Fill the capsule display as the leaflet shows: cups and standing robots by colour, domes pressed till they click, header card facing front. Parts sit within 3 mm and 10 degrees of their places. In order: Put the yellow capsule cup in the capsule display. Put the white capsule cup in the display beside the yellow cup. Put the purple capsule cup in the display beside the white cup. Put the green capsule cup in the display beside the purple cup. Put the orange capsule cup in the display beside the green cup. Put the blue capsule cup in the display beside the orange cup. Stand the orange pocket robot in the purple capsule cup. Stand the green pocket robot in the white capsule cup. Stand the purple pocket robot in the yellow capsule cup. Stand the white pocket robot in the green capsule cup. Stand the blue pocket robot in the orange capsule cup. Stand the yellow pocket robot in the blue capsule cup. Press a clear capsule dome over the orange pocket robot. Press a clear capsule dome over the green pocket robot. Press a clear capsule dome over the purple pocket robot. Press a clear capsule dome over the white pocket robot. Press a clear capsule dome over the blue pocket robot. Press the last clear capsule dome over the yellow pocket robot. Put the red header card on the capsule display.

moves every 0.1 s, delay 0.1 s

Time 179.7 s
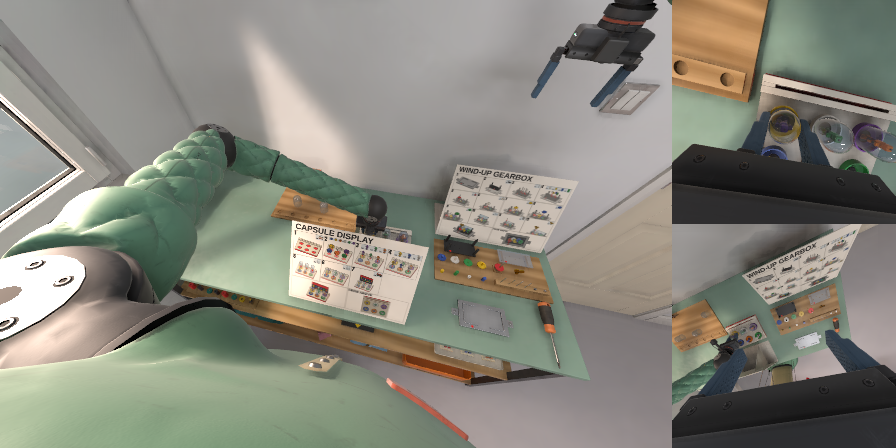C552 R630562391500600500593500463110e673522272 L532696393506597525598500478039e415588382 E522552

hold
hold
hold
L500495499
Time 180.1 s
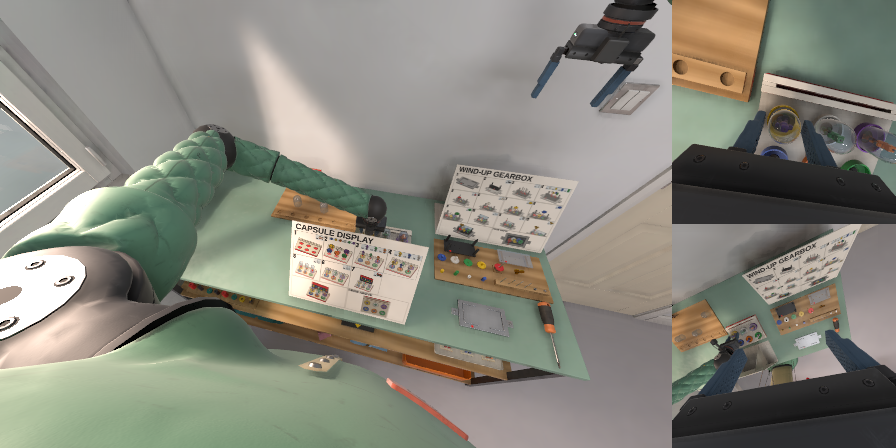C552 R630562391500600500593500463110e673522272 L532696392506597525598500478051e415588382 E522552

L499490499
L499483500500499500500
L498477503
L497474509499497500500e499488503
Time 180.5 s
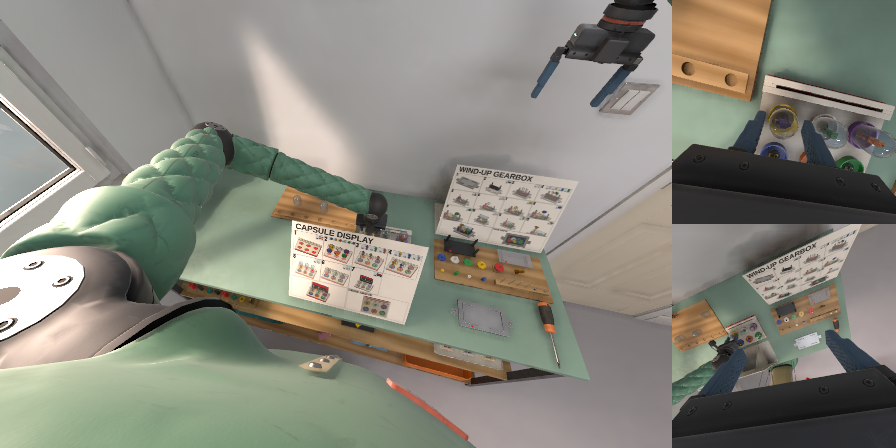C552 R630562391500600500593500463110e673522272 L532690393505597525598500479051e414585383 E522552

L494477515497495500500e499487503
L493482525496492500500e498491502
L491489532495490500500e500496501
L489498539494488499500e503500501
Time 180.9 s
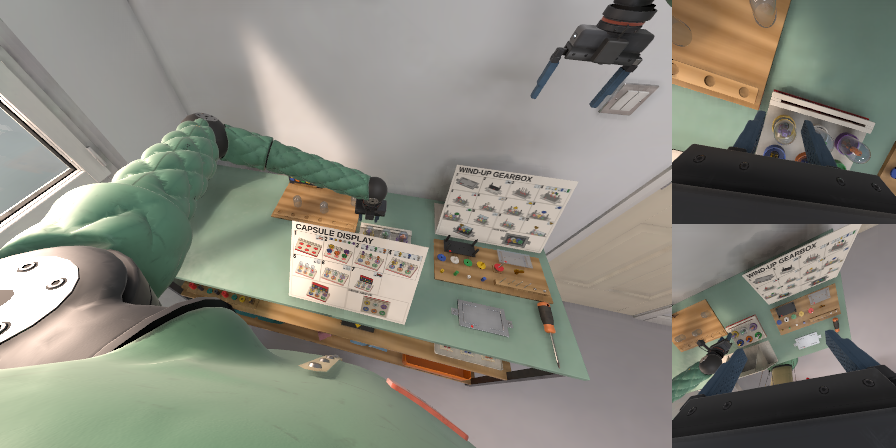C552 R631562391500600500593500463110e673522272 L530683401503598521599499488051e412581384 E522552

L488503545493487499500
L487506546493486500500
L488506547493485500500
L488506543493486499500e516509501
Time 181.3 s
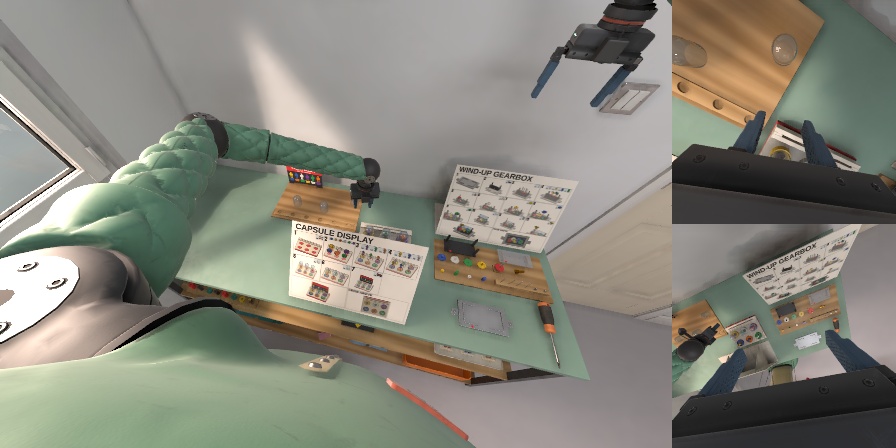C552 R630562391500600500593500463110e673522271 L526685420500599511600499508051e411581383 E522552

L489505541494487499500e519509502
L491504536495489500500e521508502
L493504527496491500500
L495501518498494500500
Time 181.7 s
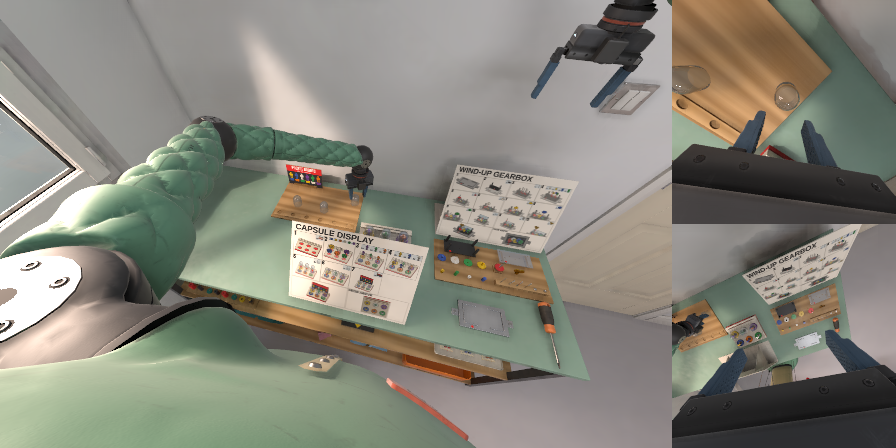C552 R630562391500600500593500463110e674522271 L521688437500600502597500526051e415583383 E522552

L496500510499497500500
L498499504
hold
L499499499
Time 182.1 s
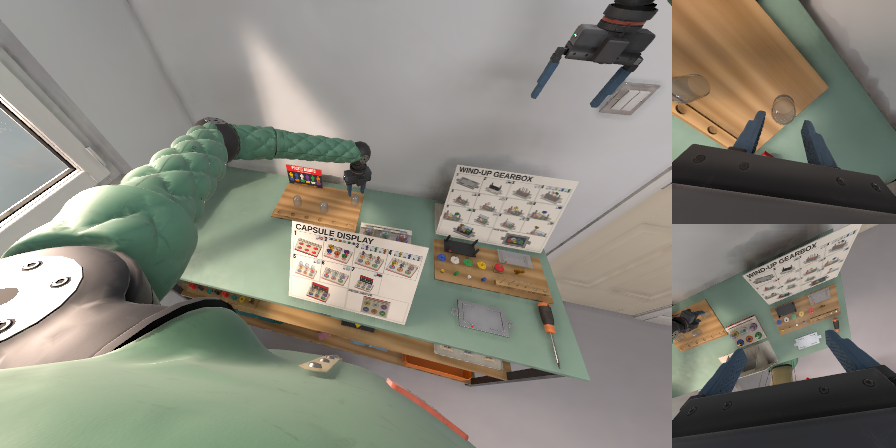C552 R630562390500600500593500463110e674522271 L520689441500600500595500530051e417584383 E522552

hold
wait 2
L499502499
L499506500
L500512500
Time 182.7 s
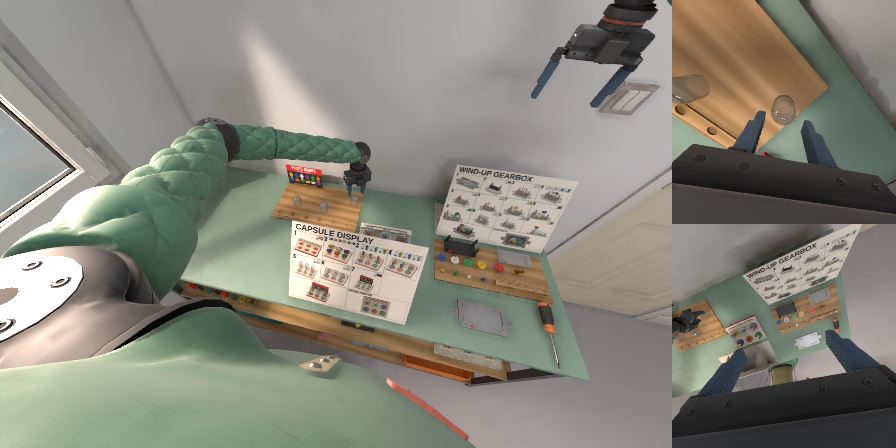C552 R630562391500600500593500463110e674522271 L520689441500600500595500530051e417584383 E522552

L500516499
L499518499
L499516500
L500513499
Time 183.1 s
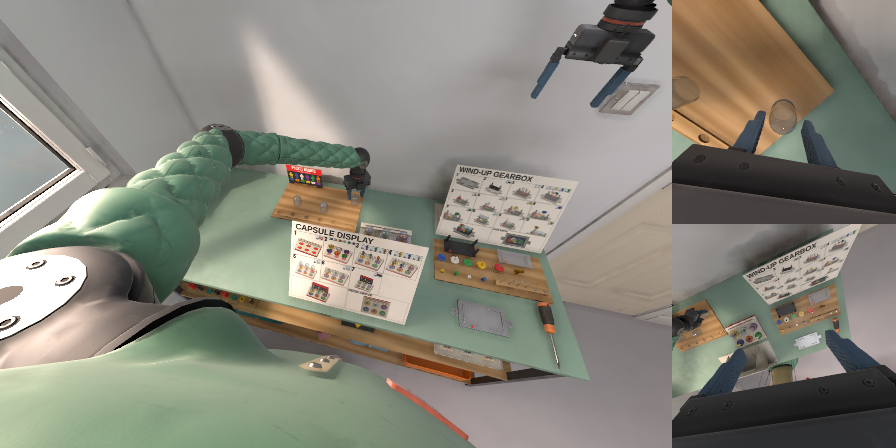C552 R630562391500600500593500463110e673522271 L520696442500600500595500530051e419588383 E522552

L500509498
L499503499
hold
L499498499500500500485
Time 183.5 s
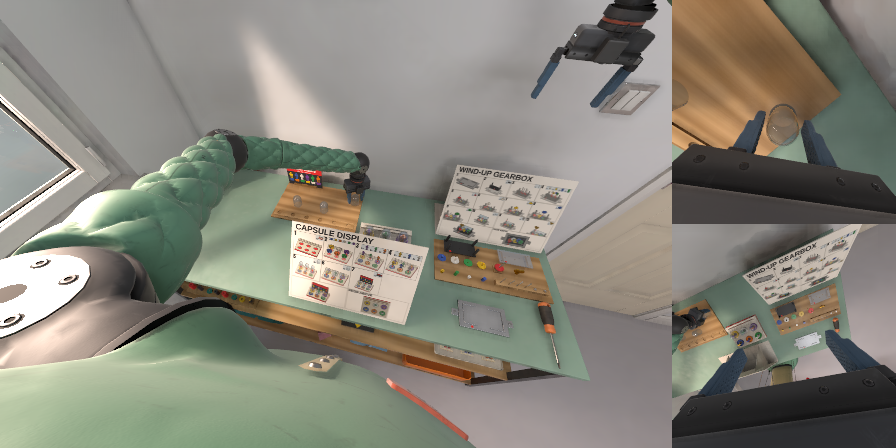C552 R630562390500600500593500463110e673522271 L520701441500600500595500530051e421591382 E522552

hold
hold
hold
hold
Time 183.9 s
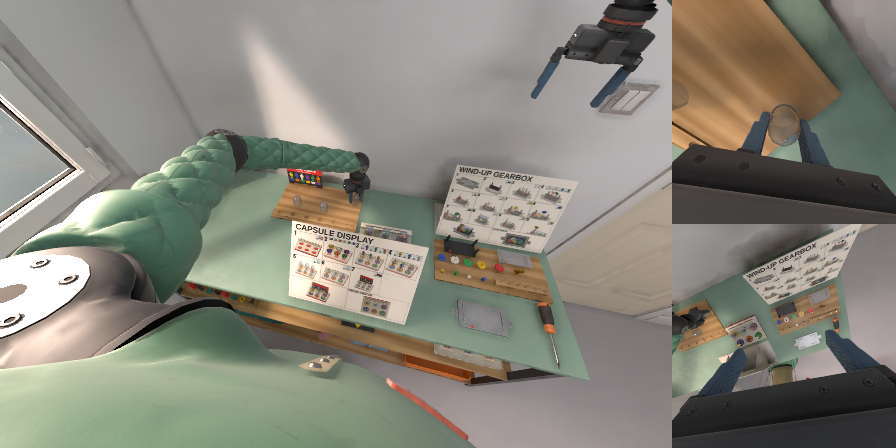C552 R630562391500600500593500463110e674522271 L520701441500600500595500530039e421591382 E522552

hold
L499494499500500500497e511500502
L499488499
L501480496
L504476490
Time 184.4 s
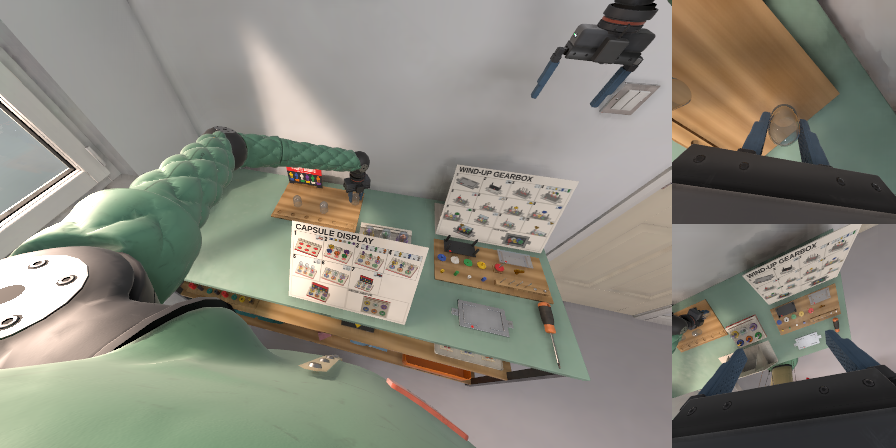C552 R630562390500600500593500463110e673522271 L520699441500600500595500530038e420589383 E522552

L509472482
L513471475
L519474466e507492503
L523479458e511495503
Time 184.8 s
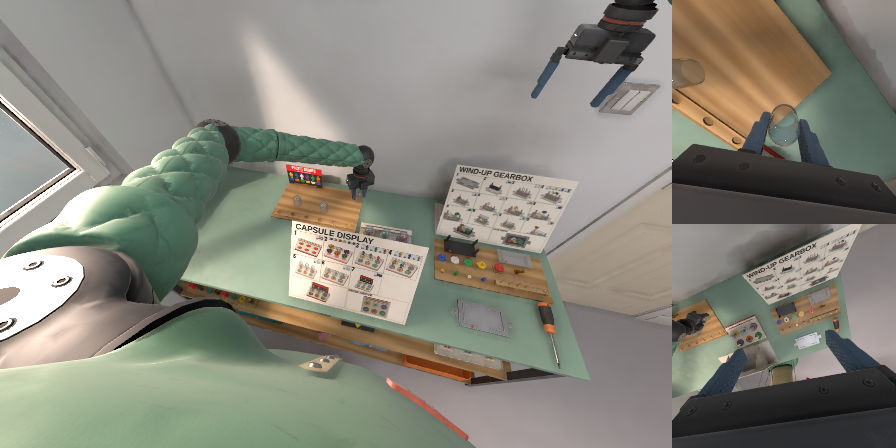C552 R630562390500600500593500463110e674522271 L524688435500600500595500530038e417584383 E522552

L525482454e514498503
L526484452e517501503
L528486450e518503502
L526490452e521505502
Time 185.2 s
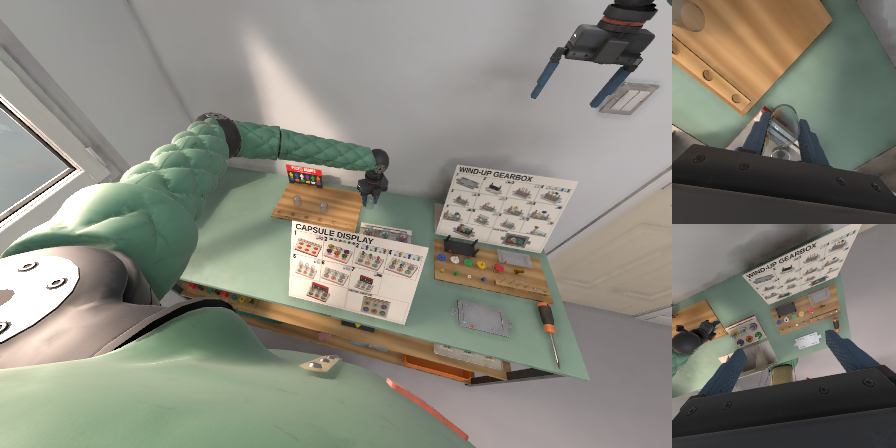C552 R630562391500600500593500463110e673522271 L535680416500600500595500530038e419581385 E522552

L528493451e525506502
L527497450e527510501
L527500451e528512500
L527503450e530514499
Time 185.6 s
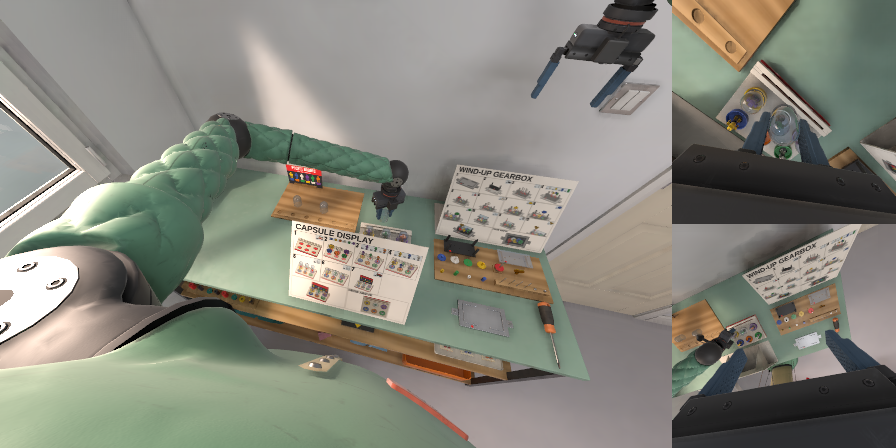C552 R630562391500600500593500463110e673522271 L548677393500600500595500530038e429584386 E522552

L525505453e530514498
L523507457e529515497
L518507467e525512497
L513507474
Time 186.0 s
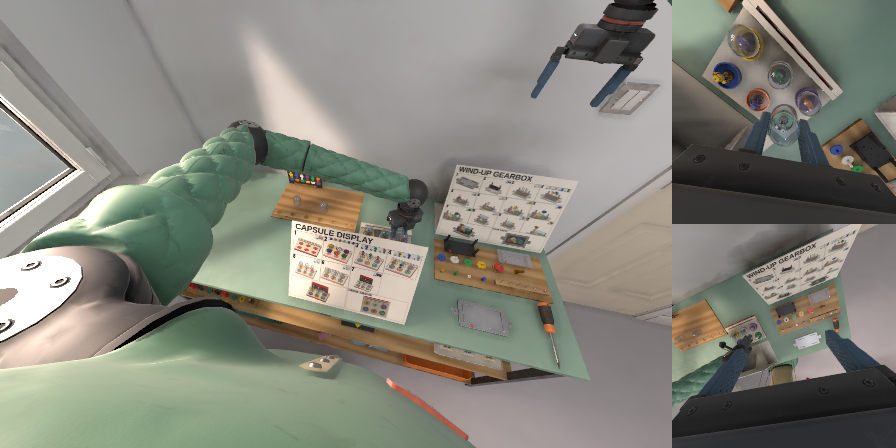C552 R630562391500600500593500463110e673522272 L559680374500600500595500530038e440588385 E522552

L507506484
L503505491500500499500
hold
hold
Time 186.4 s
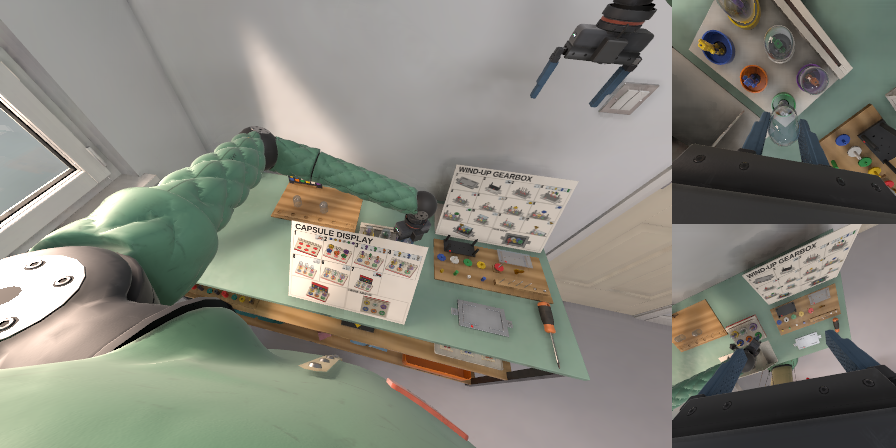C552 R630562391500600500593500463110e673522272 L562683368500600500595500530038e442590385 E522552

hold
hold
hold
L499502499
L499506499
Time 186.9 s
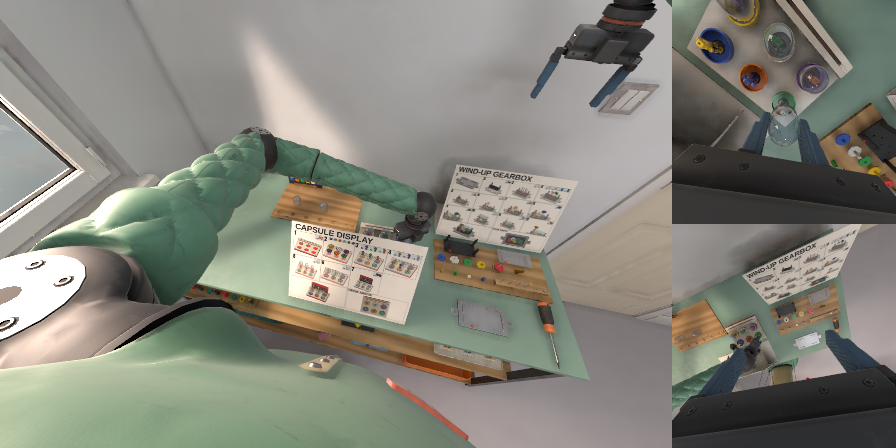C552 R630562391500600500593500463110e673522272 L563683368500600500595500530038e442591384 E522552

L498512499
L498517499500500500490
L499521499500500500490
L499521499500500500490e509512495
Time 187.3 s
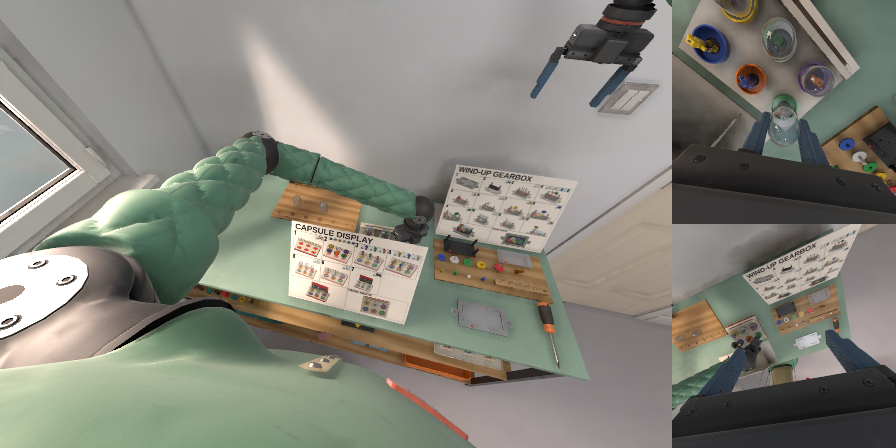C552 R630562391500600500593500463110e673522272 L562690368500600500595500530038e443595383 E522552

L499519499e509510496
L499515499
L499512499
L499510499
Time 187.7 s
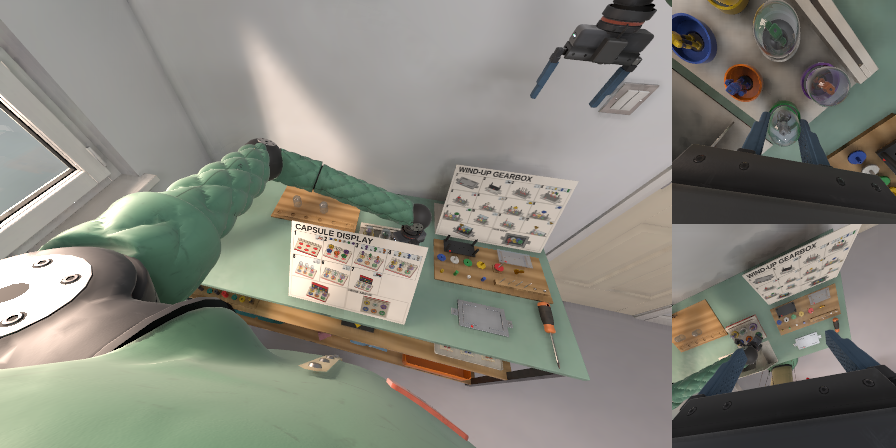C552 R630562391500600500593500463110e673522272 L563697368500600500595500530039e445597382 E522552

L498511499
L498512499
L498513500
hold
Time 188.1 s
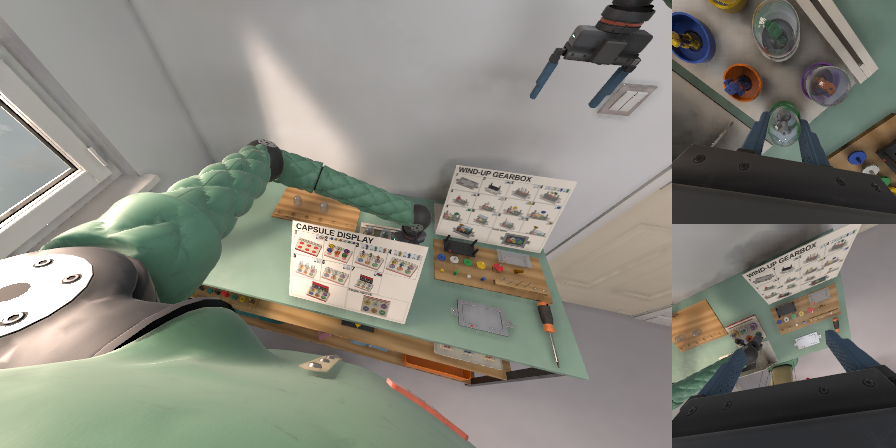C552 R631562391500600500593500463110e673522273 L563697369500600500595500530039e446598383 E522552

hold
L498510499501500499490
hold
hold
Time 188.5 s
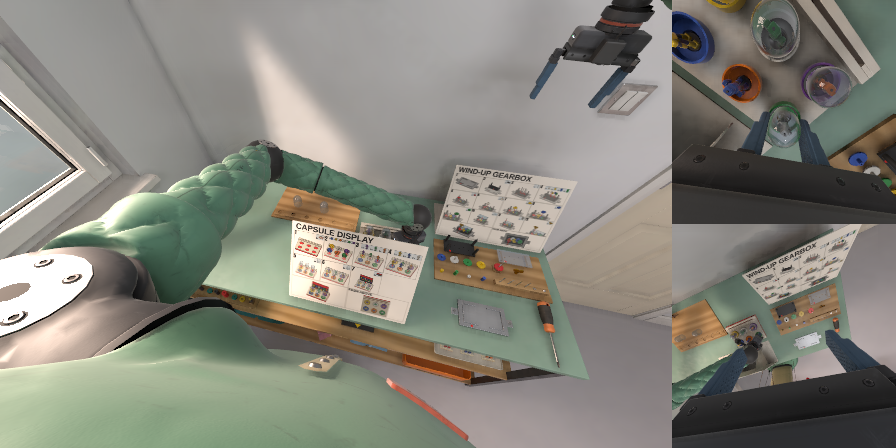C552 R631562392500600500593500463110e673523273 L563698369500600500595500530039e446598383 E522552

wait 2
L498509499
L498508499
L498505499
L498502499
L498499499
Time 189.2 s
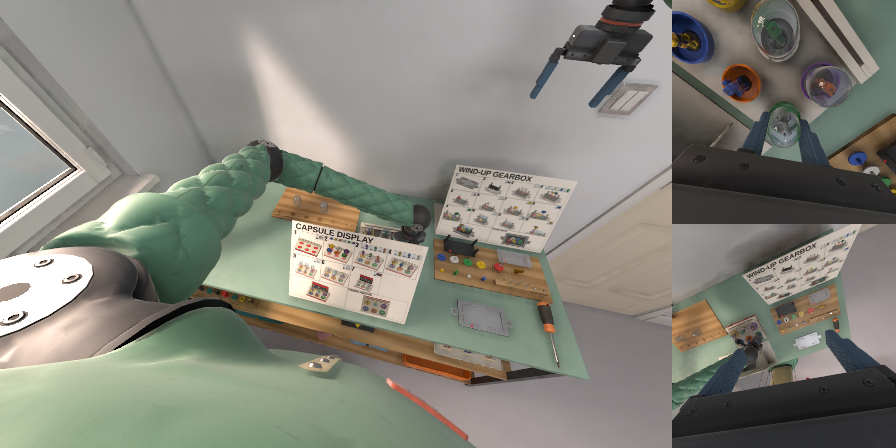C552 R631562391500600500593500463110e673522273 L563698369500600500595500530039e445598382 E522552

L498496499
L498495499
L498494499
hold
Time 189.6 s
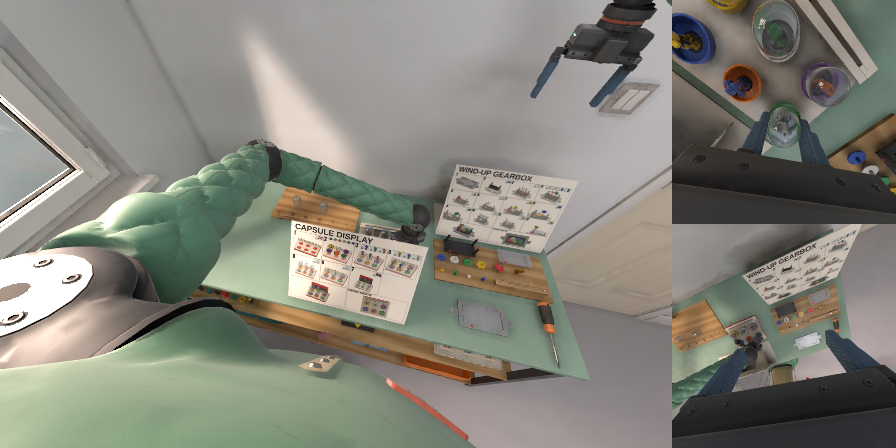C552 R630562391500600500593500463110e673522272 L562697368500600500595500530039e444598382 E522552

hold
hold
hold
hold
L499500499500496500500
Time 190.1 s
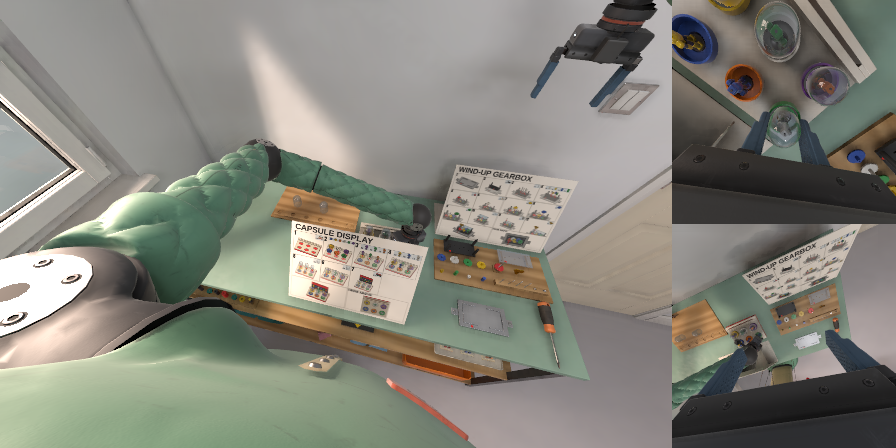C552 R630562391500600500593500463110e673522272 L562696368500600500595500530039e444598382 E522552

L499501499500493500500
L499502499e506502499
L499502500500499500512e507502499
L499501500e506503499
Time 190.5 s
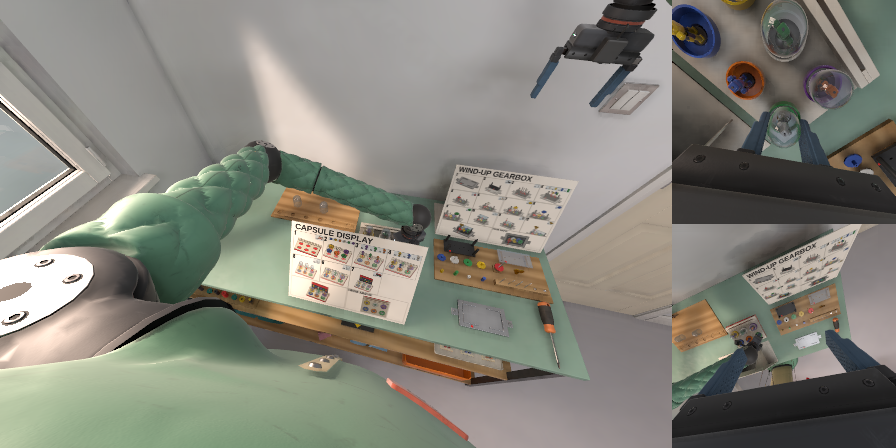C552 R630562391500600500593500463110e673522272 L562697368500600500593500536039e444598382 E522552

hold
hold
hold
L499495499
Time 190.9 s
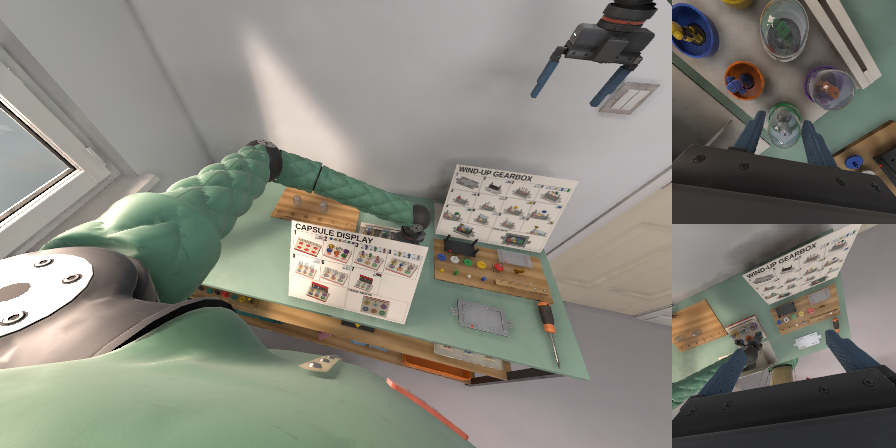C552 R630562391500600500593500463110e673522272 L562697368500600500593500536051e444598382 E522552

L499489499
L499480500
L497473500
L493470504e495486505
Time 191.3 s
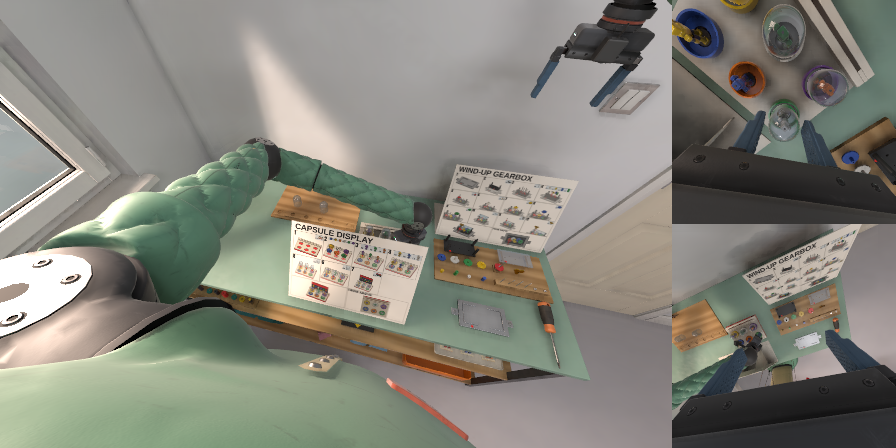C552 R630562391500600500593500463110e673522272 L562692368500600500593500536051e443595383 E522552

L487470508e490482506
L480474515
L473482519
L465492526500501500500
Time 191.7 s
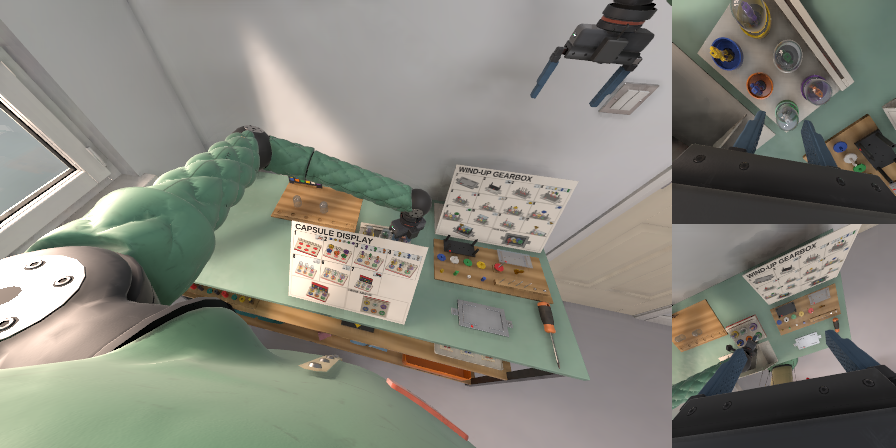C552 R630562391500600500593500463110e673522272 L558682372500600500593500536051e437589385 E522552

L459499530e468493499
L457504532e468493498
L456504533500501500500
L456505533
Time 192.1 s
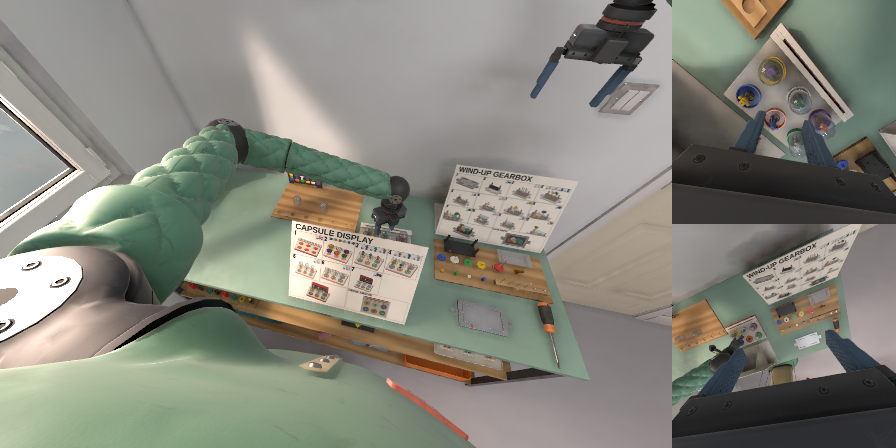C552 R630562391500600500593500463110e673522272 L542681384500600500594500535051e422585384 E522552

L457505533500501500500e471497494
L456505533e473496494
L456504533500501500500e475496494
L457505532e477497494
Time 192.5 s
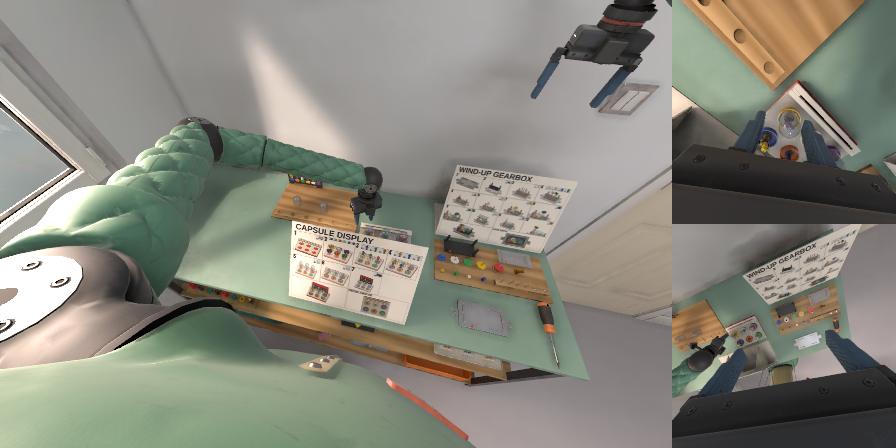C552 R630562391500600500593500463110e674522271 L523683399500600500594500534051e406582381 E522552

L456505533500501500500e478498493
L457505533e481499493
L458504533501501500500e484499494
L458504532e485499494
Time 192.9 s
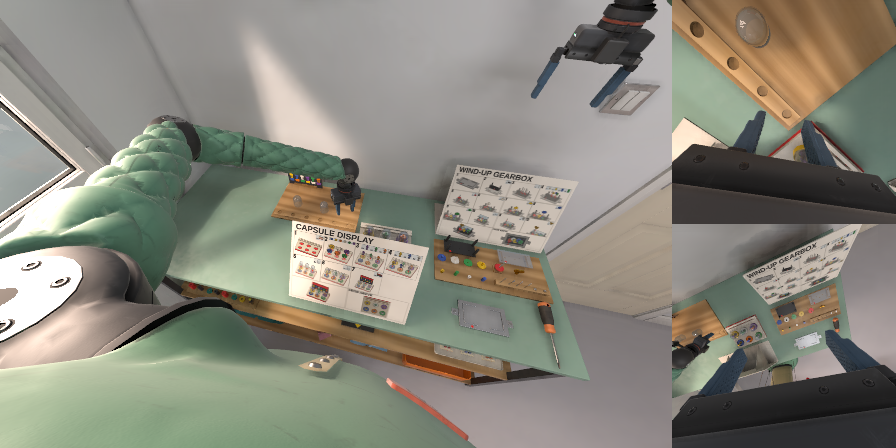C552 R631562391500600500593500463110e674522271 L505686413500600500595500532051e394580378 E522552

L461504529500501500500e489500495
L467503524
L475502518
L483501512
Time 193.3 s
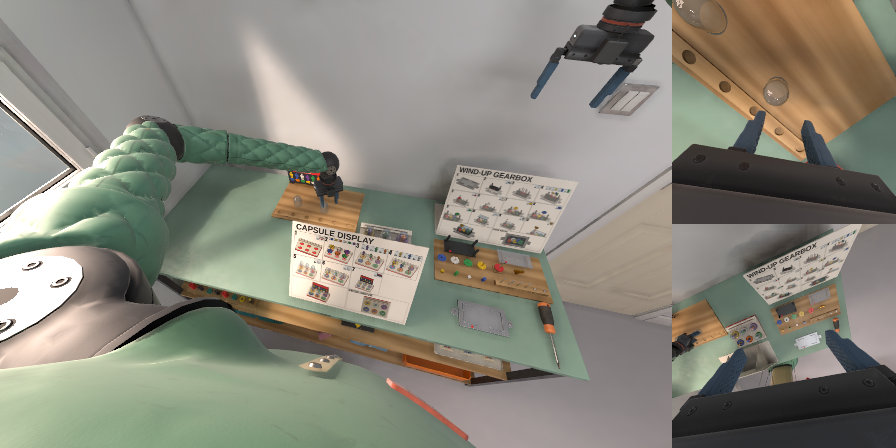C552 R631562391500600500593500463110e674522271 L488689427501600500595500531051e384578374 E522552

L490500507
L496499503
hold
hold
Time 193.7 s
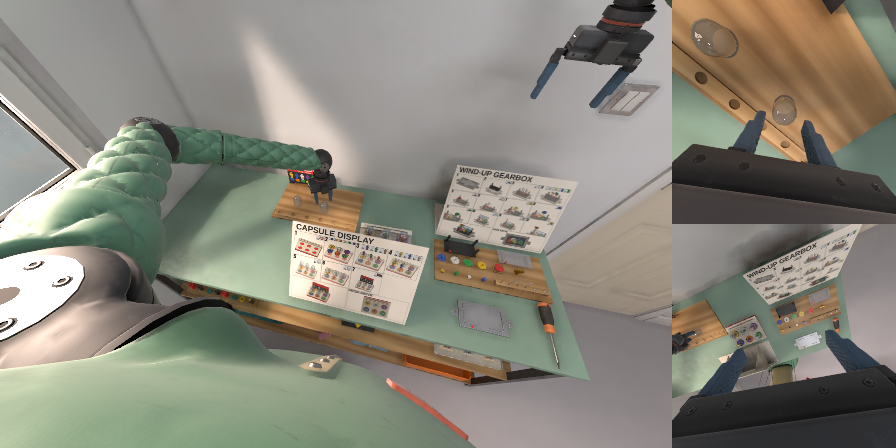C552 R631562391500600500593500463110e674522271 L484689430501600500595500531051e383578373 E522552

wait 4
L501498498
hold
hold
hold
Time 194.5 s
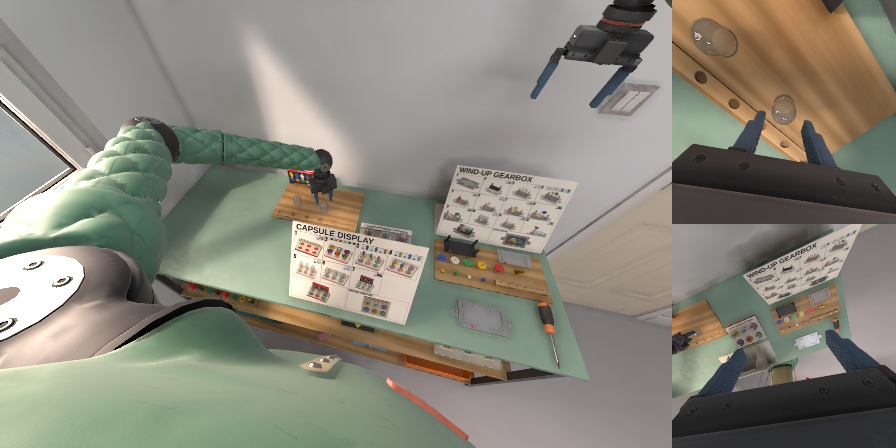C552 R631562391500600500593500463110e674522271 L484689430500600500595500531051e383578373 E522552

L501501499
L501506500
L501512499500501501500
L500515499
L500517499e515511504
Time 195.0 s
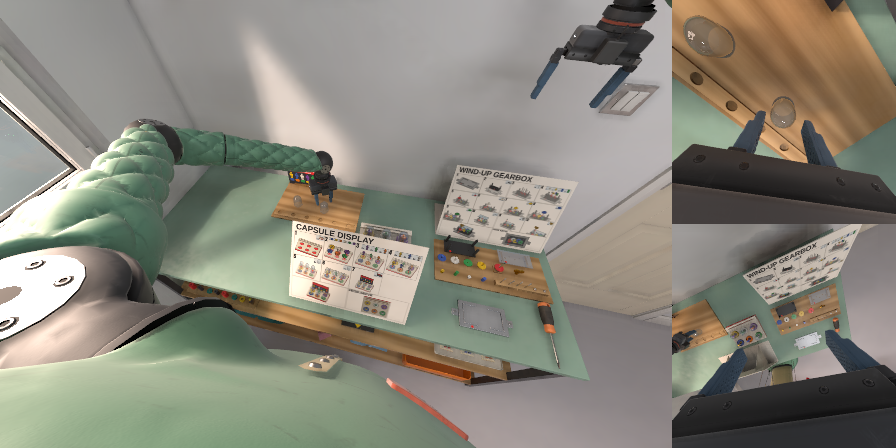C552 R631562391500600500593500463110e674522272 L484692430500600500595500531051e385580374 E522552

L499517499e514510504
L500513498
L500508498
L500503499
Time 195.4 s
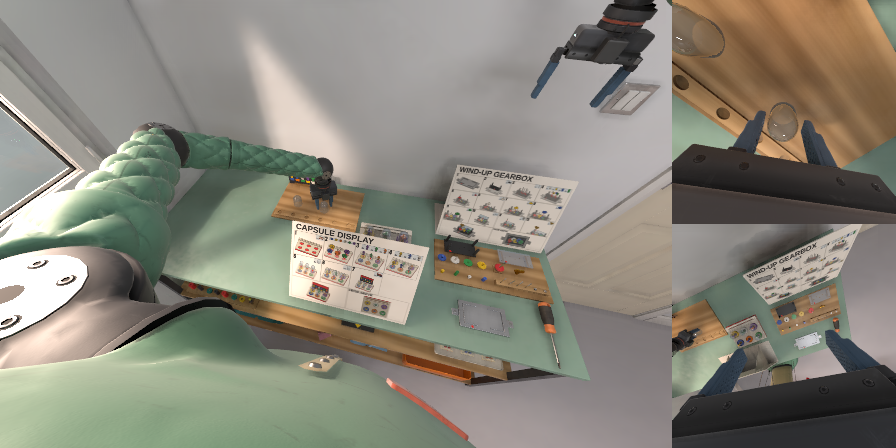C552 R631562391500600500593500463110e674522271 L484699430500600500595501530051e387583374 E522552

hold
hold
L500498499500500500485
hold
hold
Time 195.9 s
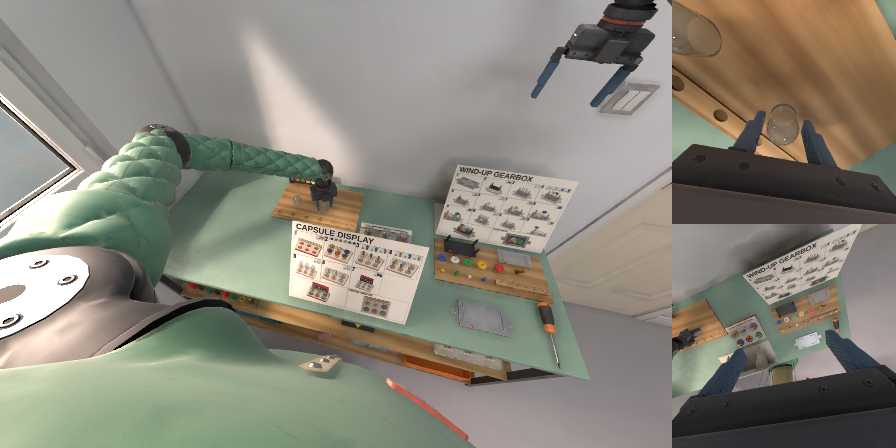C552 R631562391500600500593500463110e674522271 L484701430500600500595500530051e388583374 E522552

hold
hold
hold
L500494499
L501489498
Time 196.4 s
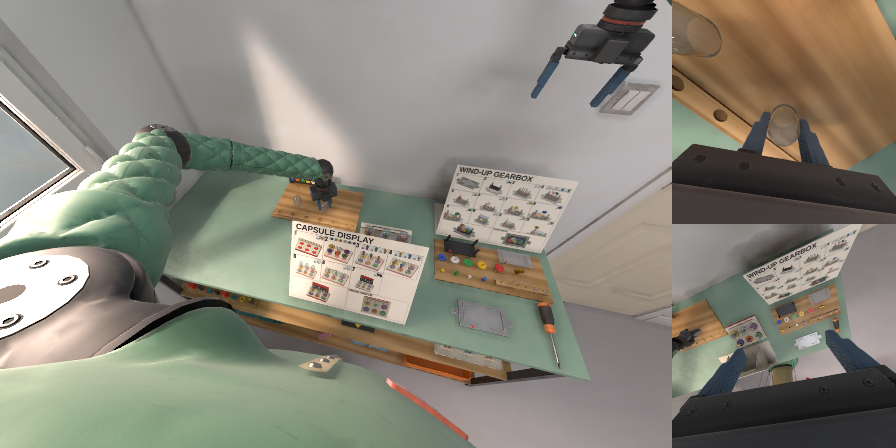C552 R631562391500600500593500463110e674522271 L484700430500600500595500530038e387583374 E522552

L503482496
L506479493
L512475488
L517475482e510495506
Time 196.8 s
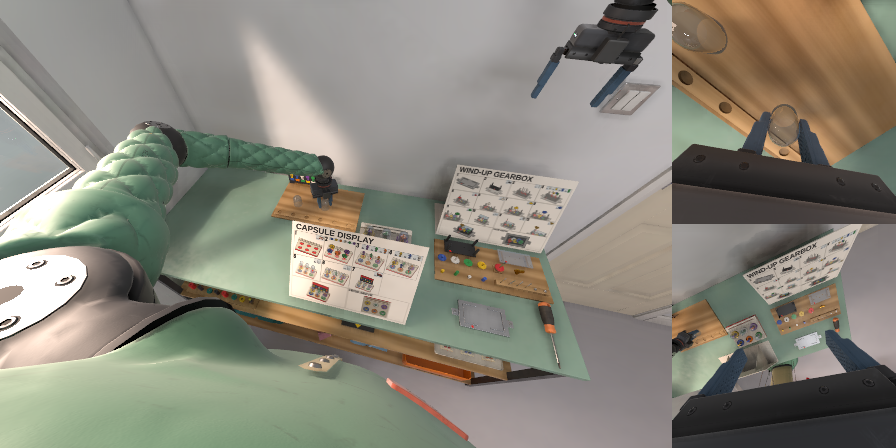C552 R631562391500600500593500463110e674522271 L486694429500600500595500530038e386581374 E522552

L525479476e513495507
L531484470e518500508
L535488466500500500500e522503509
L537489464
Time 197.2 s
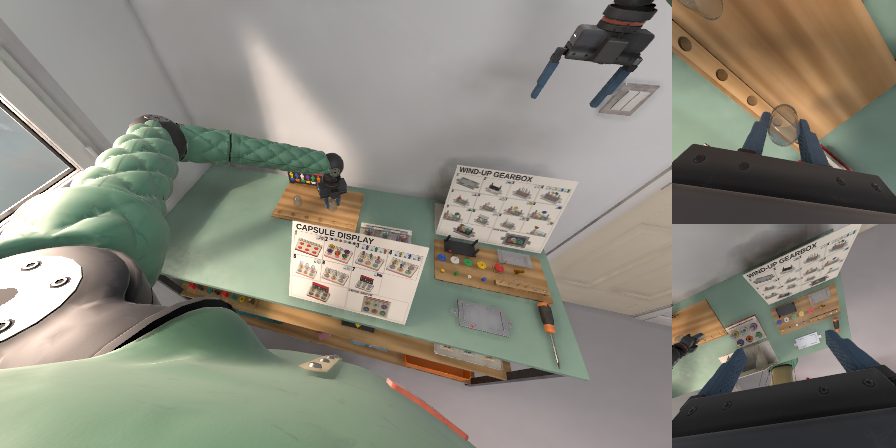C552 R631562391500600500593500463110e674522272 L496686419500600500595500530038e388578376 E522552

L538490463
L538491463
L538492463e532506510
L539491462e534506510
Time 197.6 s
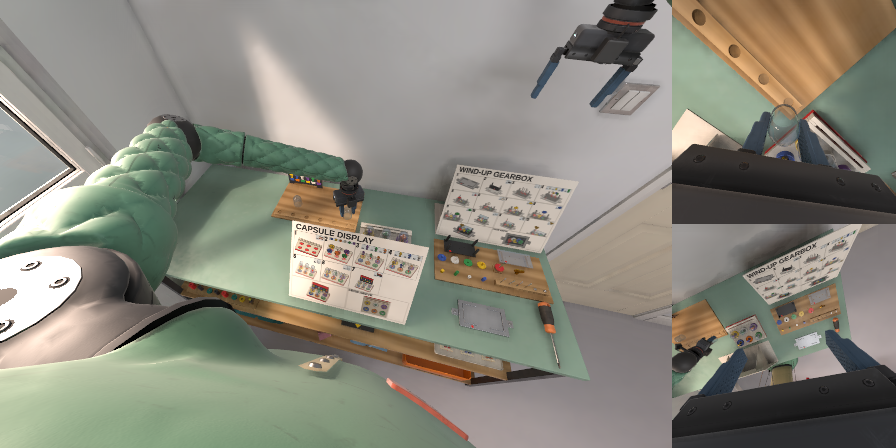C552 R631562391500600500593500463110e674522272 L512682404500600500595500530038e396580379 E522552

L537491464e534506509
L538491462
L537492463
L535494465
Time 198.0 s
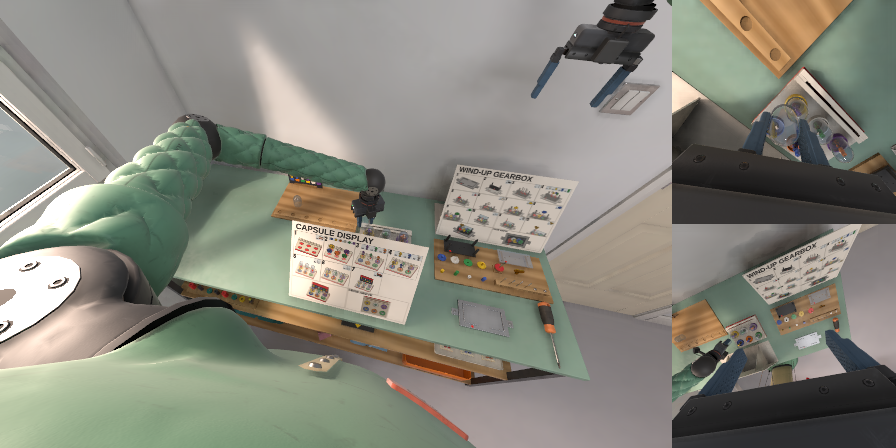C552 R630562391500600500593500463110e674522272 L528679389500600500595500530038e409582383 E522552

L531498469e535510504
L526503474e532509503
L519507480e526511501
L512509486e519512499
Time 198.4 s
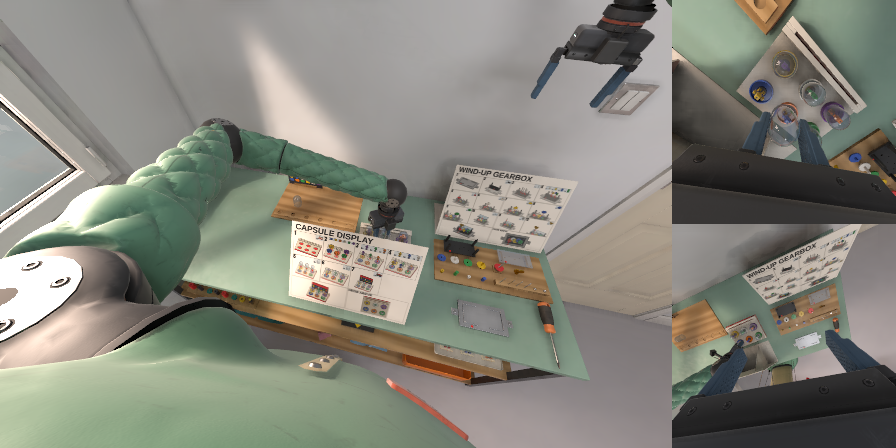C552 R630562391500600500593500463110e673522272 L543679375500600500595500530038e424586385 E522552

L505508492e512509499
L501507496
hold
L499500500
